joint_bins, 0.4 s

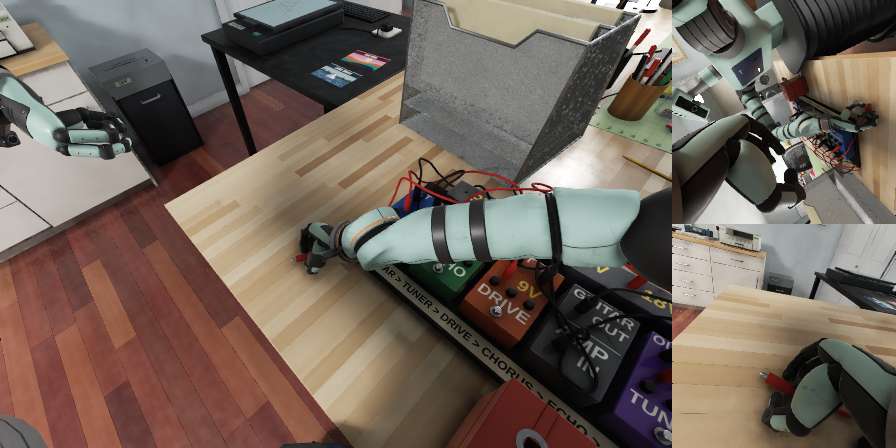R joints 100 19 -99 87 55 -28 105, 464 194 -2, -29 44 -85, 84 54 0, 11, tips 15 23 90, 15 56 91, 5 37 63. L joints 107 119 -97 101 -34 92 -11, 436 373 272, 70 -56 -45, 64 77 3, 12, tips 14 -23 90, 14 -57 91, 5 -37 62. Torso joints 163. Base. Head 16 38. Camera 195 26 480, 59 22 -78, 27 -96 -6

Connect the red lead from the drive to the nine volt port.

128 128 128 128 128 128 128 19 128 132 128 128 125 128 128 128 128 128 128 128 128 128 128 128 37 128 128 128 128 128 128 128 128 128 128 128 128 128 128 128
